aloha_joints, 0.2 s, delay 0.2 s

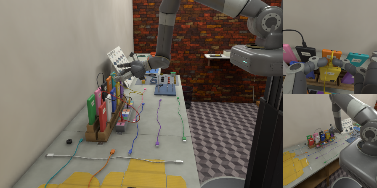R joints 11 60 -21 112 -3 -77 131, 718 -252 998, 93 -7 -37, -6 -100 5, 12, tips 0 -19 158, 30 125 157, 0 17 160, -30 125 156. Torso joints 911. Base. Camera 583 951 1338, 0 -94 -34, -100 1 -1
[0.194, 1.042, -0.368, 1.947, -0.056, -1.347, 2.286, 0.08, 0.000, -0.019, 0.158, 0.030, 0.125, 0.157, 0.000, 0.017, 0.160, -0.030, 0.125, 0.156, 0.911, 0.000, 0.000, 0.000]

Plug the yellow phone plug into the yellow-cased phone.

[0.112, 0.969, -0.423, 1.945, -0.208, -1.025, 2.345, 0.08, 0.000, -0.020, 0.157, 0.030, 0.125, 0.157, 0.000, 0.016, 0.160, -0.030, 0.124, 0.157, 0.911, 0.000, 0.000, 0.000]
